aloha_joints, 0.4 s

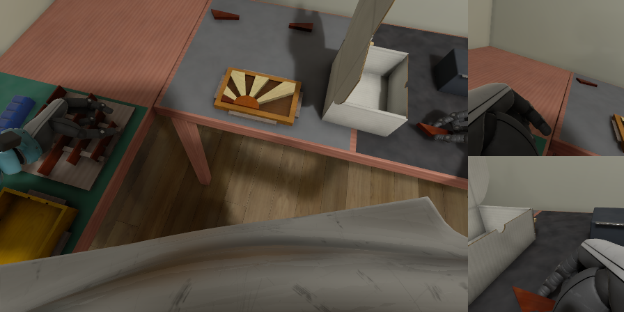R joints 162 134 -140 69 107 -64 -23, 343 -577 36, 27 65 -71, 93 -38 1, 10, tips 15 28 124, 16 62 126, 6 44 69. L joints 72 81 -103 123 149 11 -13, 440 222 121, 14 -81 -57, -98 -18 0, 25, tips 15 -18 125, 15 -74 125, 7 -44 74. Torso joints 305. Base. Head -9 66. Camera 129 -9 537, 41 -6 -91, -15 -99 0
[1.257, 1.406, -1.798, 2.140, 2.601, 0.189, -0.220, 0.27, 0.015, -0.018, 0.125, 0.015, -0.074, 0.125, 0.007, -0.044, 0.074, 2.835, 2.334, -2.444, 1.203, 1.867, -1.113, -0.398, 0.10, 0.015, 0.028, 0.124, 0.016, 0.062, 0.126, 0.006, 0.044, 0.069, 0.305, 0.000, 0.000, 0.000, -0.153, 1.148]

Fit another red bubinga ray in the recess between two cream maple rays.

[1.258, 1.405, -1.799, 2.137, 2.600, 0.188, -0.218, 0.26, 0.015, -0.018, 0.125, 0.015, -0.074, 0.125, 0.007, -0.044, 0.073, 2.287, 2.516, -2.295, 1.826, 1.897, -0.705, -0.091, 0.00, 0.015, 0.033, 0.123, 0.016, 0.058, 0.125, 0.006, 0.044, 0.068, 0.305, 0.000, 0.000, 0.000, -0.153, 1.147]
